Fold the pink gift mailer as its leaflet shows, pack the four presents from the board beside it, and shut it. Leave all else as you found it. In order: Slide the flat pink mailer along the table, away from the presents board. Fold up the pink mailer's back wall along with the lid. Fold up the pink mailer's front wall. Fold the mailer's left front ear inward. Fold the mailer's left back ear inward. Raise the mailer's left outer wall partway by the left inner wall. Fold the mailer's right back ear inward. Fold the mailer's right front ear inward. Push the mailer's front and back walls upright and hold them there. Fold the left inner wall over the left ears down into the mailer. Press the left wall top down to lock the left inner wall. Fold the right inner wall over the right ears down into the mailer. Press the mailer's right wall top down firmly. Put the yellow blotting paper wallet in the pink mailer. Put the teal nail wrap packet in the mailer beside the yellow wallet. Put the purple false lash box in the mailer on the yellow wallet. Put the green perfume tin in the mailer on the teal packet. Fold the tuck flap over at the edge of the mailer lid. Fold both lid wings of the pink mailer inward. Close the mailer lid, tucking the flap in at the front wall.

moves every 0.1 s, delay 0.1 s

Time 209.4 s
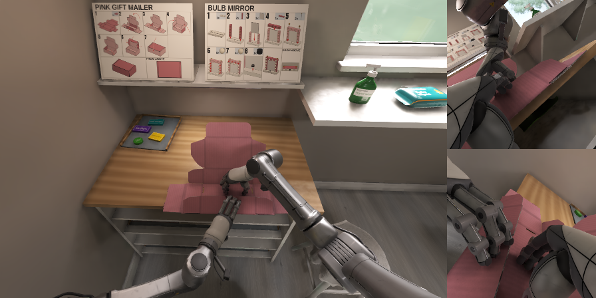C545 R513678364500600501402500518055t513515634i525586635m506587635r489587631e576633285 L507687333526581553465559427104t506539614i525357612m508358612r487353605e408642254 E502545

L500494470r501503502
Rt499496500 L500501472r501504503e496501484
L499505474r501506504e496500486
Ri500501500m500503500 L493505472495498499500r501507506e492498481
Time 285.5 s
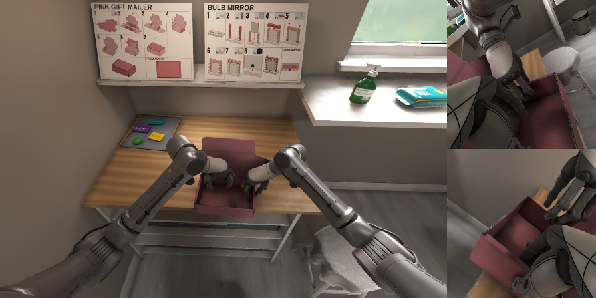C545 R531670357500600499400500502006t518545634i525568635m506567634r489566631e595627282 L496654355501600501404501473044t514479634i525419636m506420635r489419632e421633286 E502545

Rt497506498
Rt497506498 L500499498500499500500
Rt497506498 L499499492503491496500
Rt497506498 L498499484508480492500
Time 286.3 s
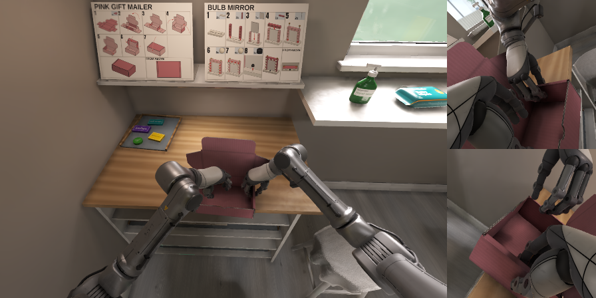C545 R532670357500600499400500502006t518545634i525568635m506567634r489565631e595627282 L496654347513598516423520440044t514479634i525419636m506420635r489419632e424644263 E502545

Rt497506498 L500501479511472489500e509510440
R499499499t497506498 L504501478511473489500e518507441
Rt497506498 L520503480509477491500e529505453
Rt497506498 L540505484507482493500e538502472
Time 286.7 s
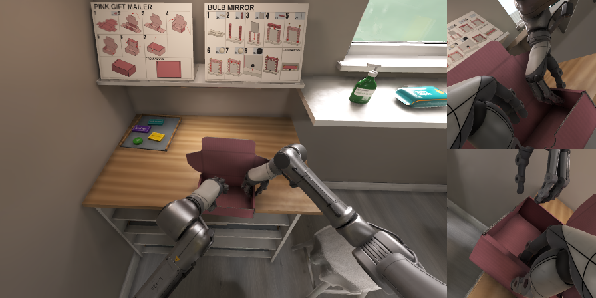C545 R531670357500600499400500502006t518545634i525568635m506567634r489565631e595627282 L497653340517591536456540420044t514479634i525419636m506420635r489419632e429649238 E502545

Rt497506498 L556505490505489496500e531501501
Rt497506498 L561506495e517500529
Rt497506498 L551511499e506500540
Rt497506498 L536517501e499498536
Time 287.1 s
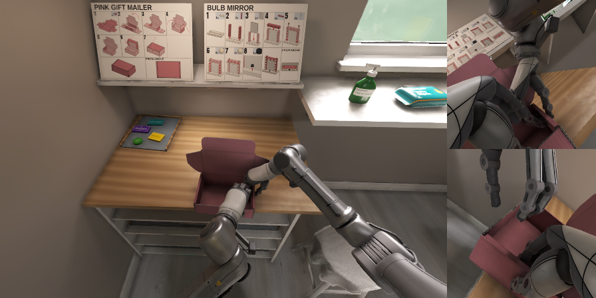C545 R531671357500600499400500502006t518545634i525568635m506567634r489565631e594627283 L519656337516588544469547417044t514479634i525419636m506420635r489419632e440650236 E502545

Rt497506498 L520518504e493497532
Rt497506498 L509514509e490496530
Rt497506498 L502511508e491497521
Rt497506498 L499510504e495499508
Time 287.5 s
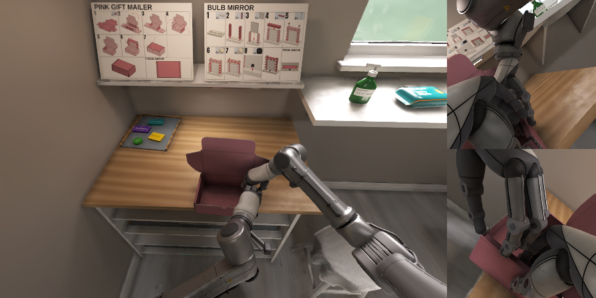C545 R531670357500600500400500502006t518545634i525568635m506567634r489565631e594627282 L527663339516588544469547417044t514479634i525419636m506420635r489419632e439649249 E502545

Rt497506498 L499509500e498500500
Rt497506498 L499510499e499500499
Rt497506498 L499514499m501501501e499500499
Rt497507498m500499500 L499517500t500499499e499501499
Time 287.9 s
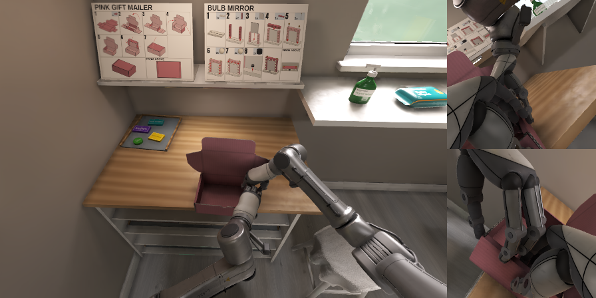C545 R531671357500600500400500502006t518545634i525568635m506567634r489565631e594627283 L528665340517588545469548418045t514480634i525419636m506417634r489419632e438648251 E502545

Rt497507498 L499516501
Rt497507498r500501500 Lm501505503
Rt497508497 Lm500506503
Rt497508497 Lm500507503
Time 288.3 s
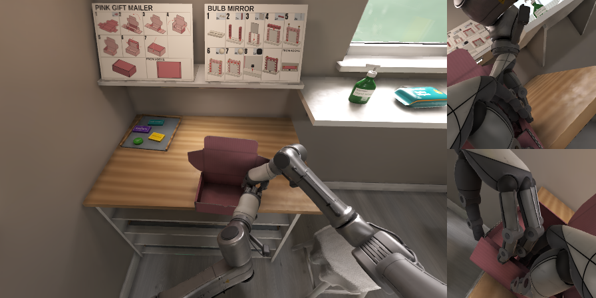C545 R532670358500600500400500502007t517544635i525567634m506567634r489566631e594627284 L528666340517587547470550419046t514479634i525419636m507415633r489419632e438649251 E502545

Rt497509497i500497500 L498513501t499503501i500497500m500505504r500497500
Rt498517494i499493498m500497499r500499500 L498504500t499506501i500494500m500501504r500494500
Rt499526489i498488496m500494498r500498500 L498493499t498509500i500491499m500496504r500490500
Rt499526488i498487495m500493497 L495481495t498510500i500490500m500491503r500489500
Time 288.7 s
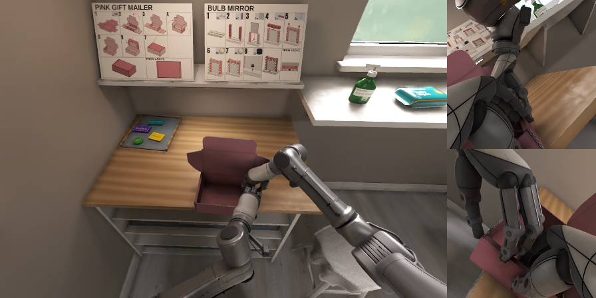C545 R532670358500600500400500502005t518546634i525567635m507567634r489566631e594627283 L527665340517587546470549418051t513483634i525415636m507416636r489415632e438648250 E502545

Rt499525488i498486495m500492497r500497499 L488471488m500490501e491499500
Rt499524489 L470469481i500496500m500495498r500494499e474499493
Rt498524489m499492497r500496499 L451473479r500499500e459497487
R504498502501497500500t498524489r500497499 L440477488497500501500m500500498e452494491
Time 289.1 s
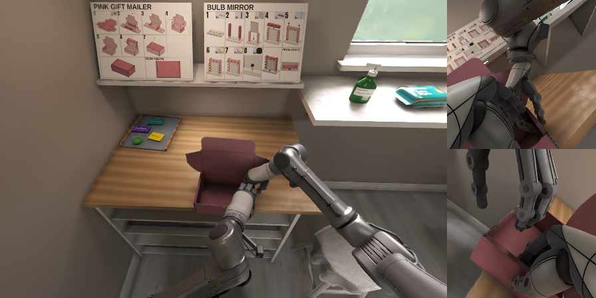C545 R531670357500600499400500502004t518547634i525567635m507566634r489565631e594627282 L519655334517588544469547417069t512492634i525407636m507406637r489405631e433648248 E502545

R510498506501493500500t498524489 L436480500495499501500r500501500e452490501
R515498509500491500500t498524489 L437483513493497502500e455487513
R516498509500491499500t498524489 L439484521491497503500e458484522
R511497506500494500500t497524489 L439484525491497504500e459480527
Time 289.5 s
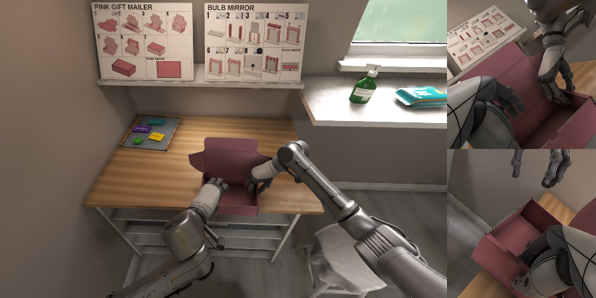C545 R536670360500600500400500492004t518546634i525567635m506566634r489565631e596624285 L493647335514592537470540413069t512492634i525407635m507406636r489406631e413645248 E502545

R504498501t497524489 L439484525491497504500e458476527
Rt497524489 L439484525491496503500e458473526
Rt497524489 L440484525491496503500e459469524
Rt497523489 L441484525491497504500
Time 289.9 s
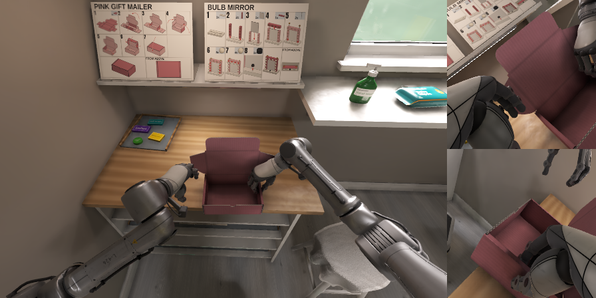C545 R538669361500600500401500489004t518546634i525567635m506566634r489564630e597622287 L467641346509597524472526407069t512492634i525407635m507406636r489406631e395635258 E502545

Rt496523489 L441485525490497504500
Rt496523489 L440485525490496503500
Rt496523489 L442485525491496503500
Rt496523490 L460489516494498502500
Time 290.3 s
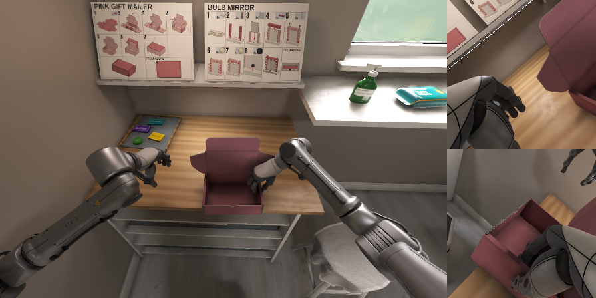C545 R538670360500600500401500489004t518546634i525567635m506566634r489564630e597622287 L442635356504599510476511404070t512492634i525407635m507406636r489406631e379620265 E502545

Rt496523490 L484494506
Rt495523490
Rt495523490
Rt495523490
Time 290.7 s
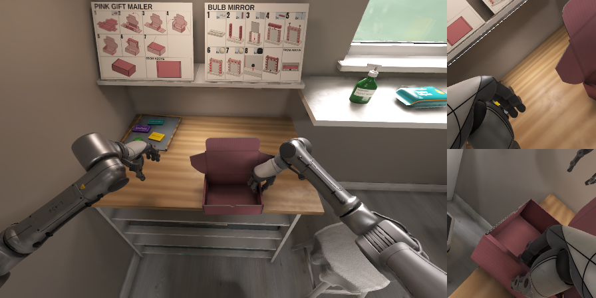C545 R538670360500600500401500489004t518546634i525567635m506566634r489564630e597622287 L435633359503600507476507403070t512492634i525407635m507406636r489406631e373614267 E502545

Rt495523490 L500500499
R501499499t495523490
Rt494523490
Rt494523490
Rt494523490
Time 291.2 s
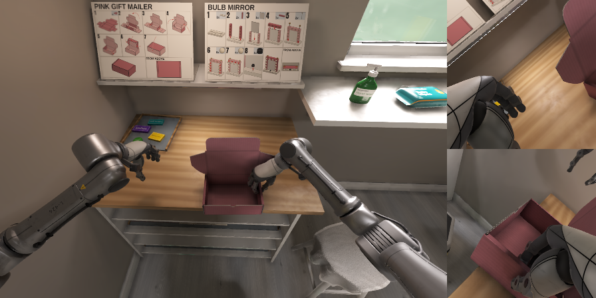C545 R538670360500600500401500489004t518546634i525567635m506566634r489564630e597622287 L435634359502600507477507403070t512492634i525407635m507406636r489406631e373614267 E502545

Rt494523490
Rt494523490
Rt493523490 L501499499e505505502
Rt493523490 Le517518499
Rt493523490 Le529529498
Rt493523490 Le536533497
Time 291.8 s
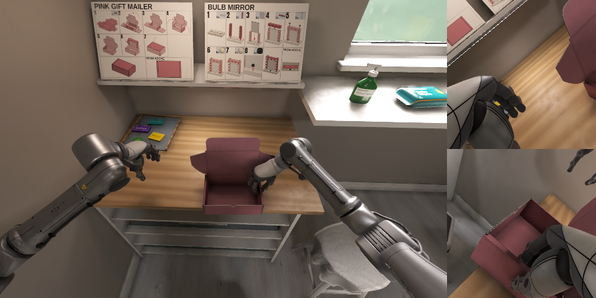C545 R538669360500600500401500489004t518546634i525567635m506566634r489564630e597622287 L435633359503600507477507403070t512492634i525407635m507406636r489406631e376617267 E502545

Rt493523490 Le539531499
Rt493523490r500497499 Le541529500
Rt493523490m500492496 Le542526501
Rt493523490 Le530517502
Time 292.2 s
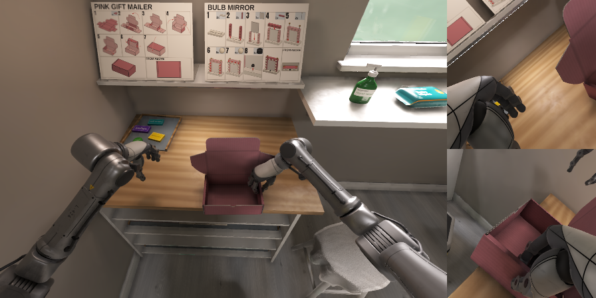C545 R538670360500600500401500489004t518546634i525567635m506566634r489564630e597622287 L435634359503600507477507403070t512492634i525407635m507406636r489406631e391630265 E502545

Rt493523489
Rt493523490
Rt493523490
Rt493523490
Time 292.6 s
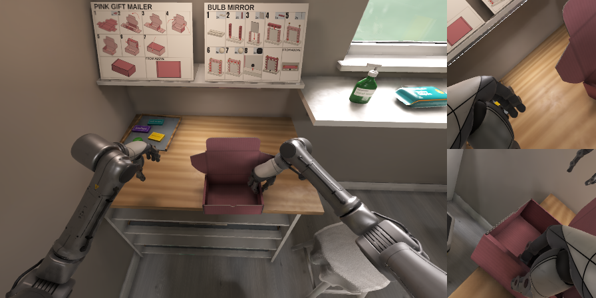C545 R538670360500600500401500489004t518546634i525567635m506565634r489564630e597622287 L435634359503600507477507403070t512492634i525407635m507406636r489406631e399635265 E502545

Rt493523490 L499499499
Rt493523490 L481495507497499501500
Rt493523490 L458489517493498502500
Rt493523490 L462490516494498502500
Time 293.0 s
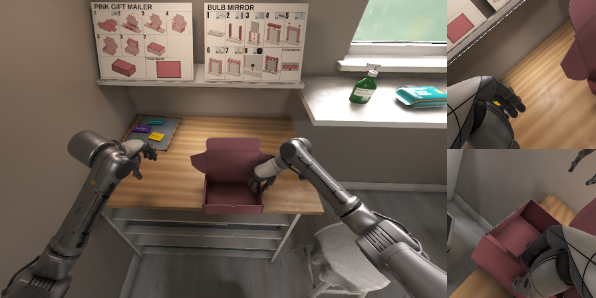C545 R538670360500600500401500489004t518546634i525567635m506565634r489564630e597622287 L429632361501600504477504403070t512492634i525407635m507406636r489406631e397633267 E502545

Rt493523490 L482494507
Rt493523490
Rt493523490
R501499498t493523490
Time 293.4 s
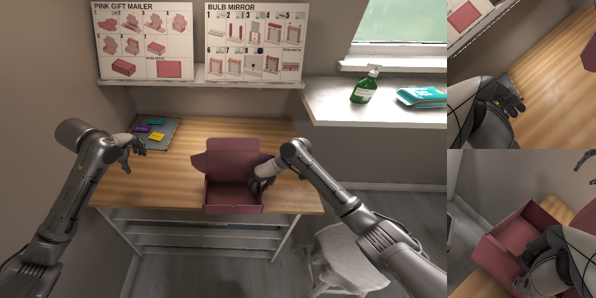C545 R538670360500600500401500489004t518546634i525567635m506565634r489564630e597622287 L422630364500600500479500402070t512492634i525407635m507406636r489406631e392628271 E502545

Rt493523490
Rt493523490 L500500500
Rt493523490 L501501500
Rt493523490
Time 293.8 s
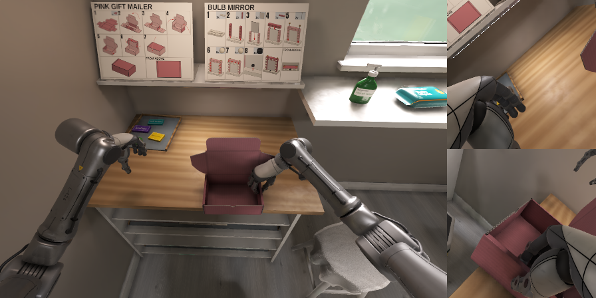C545 R538670360500600500401500489004t518546634i525567635m506565634r489564630e597622287 L422631364500600500479500402070t512492634i525407635m507406636r489406631e392628271 E502545

Rt493523490
Rt493523490
Rt493523490
Rt493523490 B502501500
Rt493523490r500497499 B509503497
Rt493523490 B519506493
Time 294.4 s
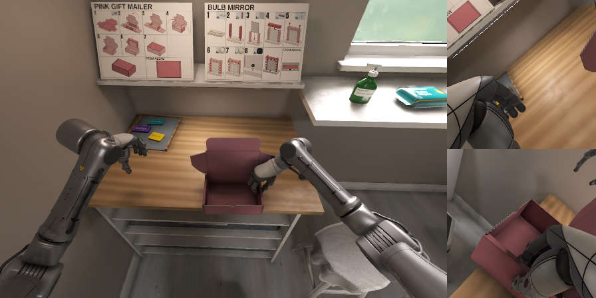C545 R538670360500600500401500489004t518546634i525567635m506565634r489564630e597622287 L422631364500600500479500402070t512492634i525407635m507406636r489406631e392629271 E502545

Rt493523490 B531509490
Rt493523490 B540512487
Rt493523490 B547514484
Rt493523490 B551516483
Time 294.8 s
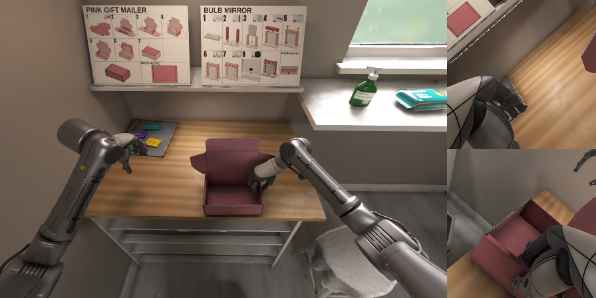C545 R538670361500600500401500489004t518546634i525567635m506565634r489564630e597622289 L422631365500600500479500402070t512492634i525407635m507406636r489406631e392629273 E502545

Rt493523490 B552516483
Rt493523490 B550515483
Rt493523490 B545513485
Rt493523490 B537511488
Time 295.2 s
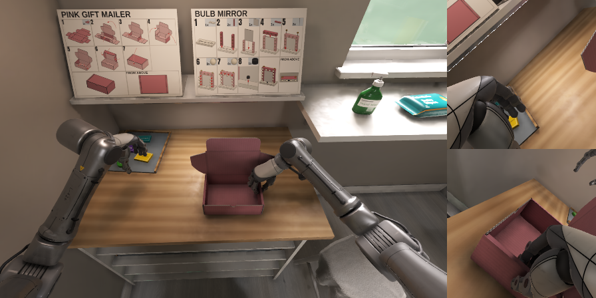C545 R538670360500600500401500489004t518546634i525567635m506565634r489564630e597622287 L422631364500600500479500402070t512492634i525407635m507406636r489406631e393628271 E502545

Rt493523490 B527509491
Rt493523490i499487496 B515505494
Rt493523490
Rt493523490
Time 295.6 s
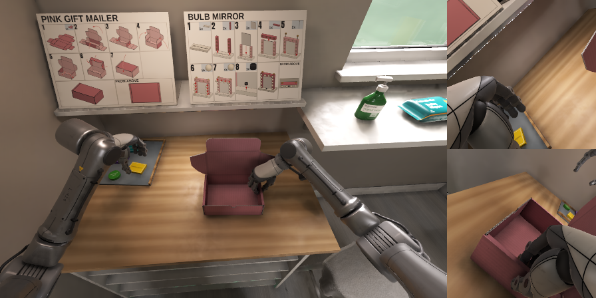C545 R538670359500600499401500489004t518546634i525567635m506565634r489564630e598622285 L422631363500600500479500402070t512492634i525407635m507406636r489406631e393628269 E502545

Rt493523489
Rt493523489
Rt493523489
Rt493523490
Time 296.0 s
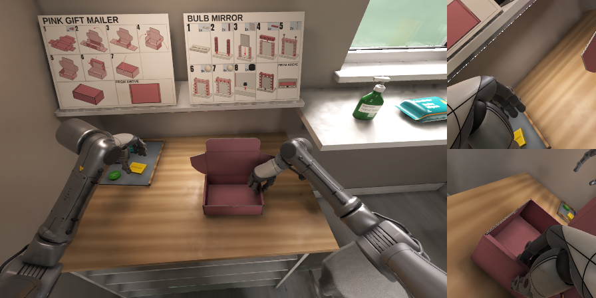C545 R538669360500600500401500489004t518546634i525567635m506565634r489563630e597623287 L422631364500600500479500402070t512492634i525407635m507406636r489406631e392629272 E502545

Rt493523490
Rt493523490
Rt493524490
Rt494524490
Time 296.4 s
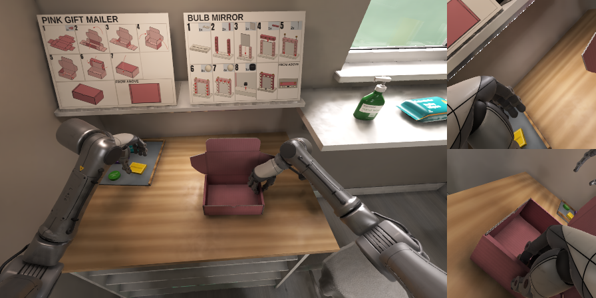C545 R538670360500600500401500489004t518545634i525566635m506565634r489563630e597622287 L422631364500600500479500402070t512492634i525407635m507406636r489406631e392628271 E502545

R500499499t494524490
R500499494t493524490
R500499487t493524489i498488495
R500499484t493524489
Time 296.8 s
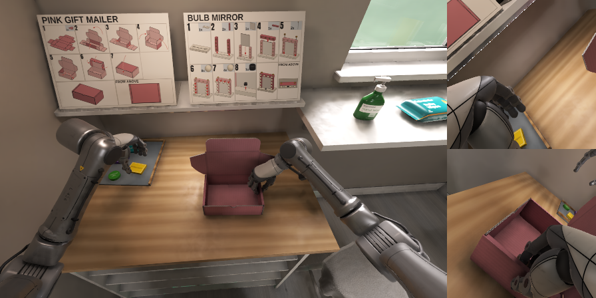C545 R538670359500600500401500489004t518546634i525567635m506565634r489563630e597623286 L422631364500600500479500402070t512492634i525407635m507406636r489406631e392628271 E502545

R500499484t493523489
R500499490t493523490
Rt493523490
Rt493523490
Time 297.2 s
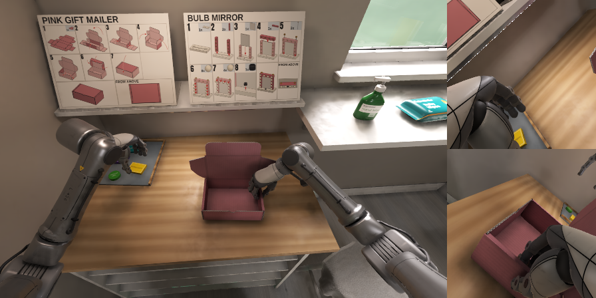C545 R538669354500600500401500489004t518546634i525567634m506565634r489563630e600625282 L422631364500600500479500402070t512492634i525407635m507406636r489406631e392628271 E502545

Rt493523490
Rt495519493i499490497m500494498
R501500499t498507498i500496499m500498499r500499500
R501501499t500499500i500501500m500501500r500501500
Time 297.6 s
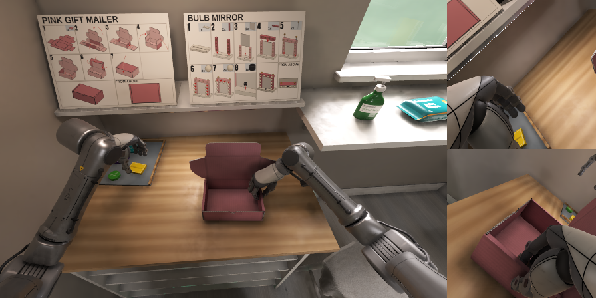C545 R538670354500600500401500489004t518546634i525567635m507565634r489563630e600625282 L422631364500600500479500402070t512492634i525407635m507406636r489406631e392628271 E502545

hold
R500499499i500501500m500501500r500501500
R500498499t500500499i500501500m500501500r500501500
Rt500498500i500503500m500503500r500503500
R500498499t499492499i500507500m500506500r500507500
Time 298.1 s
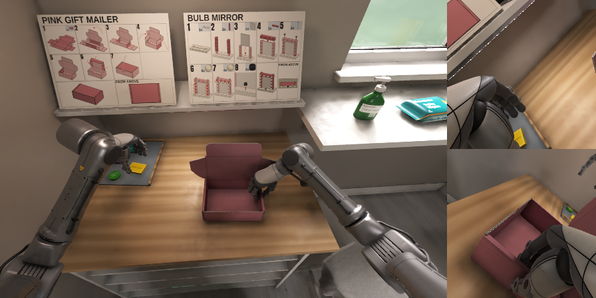C545 R538670354500600500401500489008t517543634i525569635m507567634r489565631e600625282 L422631364500600500479500402070t512492634i525407635m507406636r489406631e392628271 E502545

R500496499t497484500i500510501m500510501r500510501
R501481499t497484500i500511501m500511501r500511501
R502464499500501500500i500507500m500507500r500506501
R507454498500505500500i500502500m500502500
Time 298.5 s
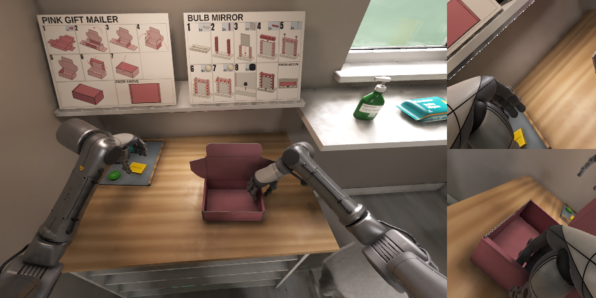C545 R538667354500600500401500489031t515530634i525579636m507577635r489575631e600624282 L422631364500600500479500402070t512492634i525407635m507406636r489406631e392628271 E502545

R515455497500511500500m500499500
R529466495500521500500t500499500i500498500m500498500
R542479494499529500500i500497500m500498500e523505469
R549487493499534500500e521509462
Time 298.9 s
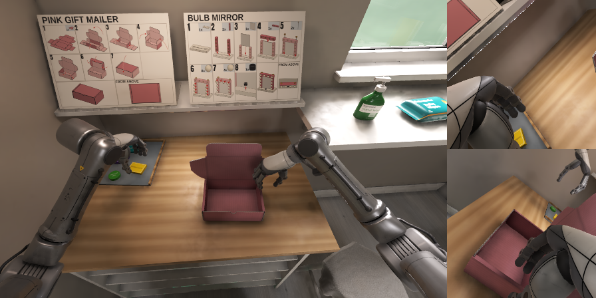C545 R544650353500600501400500505038t514525634i525581635m507578635r489577632e608621280 L422631364500600500479500402070t512492634i525407635m507406636r489406631e393628271 E502545

R549489493500535500500i500497500e518508461
R549489493500535500500e515507462
R548489493500535500500e511507466
R549489493500535500500e508507469
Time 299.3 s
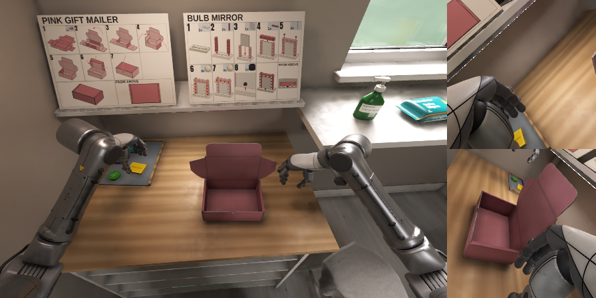C545 R564644351500600500415500552036t514525634i525577635m507577635r489577632e616624264 L422631364500600500479500402070t512492634i525407635m507406636r489406631e392628271 E502545

R548489493500535499500e504506473
R548489493500535499500e501505477
R546489494500533499500e499505482
R531493495500522499500
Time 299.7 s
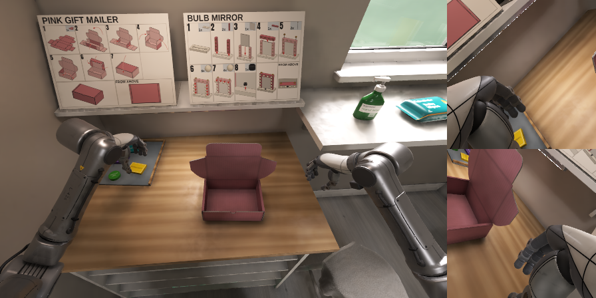C545 R584640348499600500451500587036t514525634i525577635m507577635r489577632e618627251 L422631365500600500479500402070t512492634i525407635m507406636r489406631e392628271 E502545

R512497498500509499500
hold
hold
R500500499
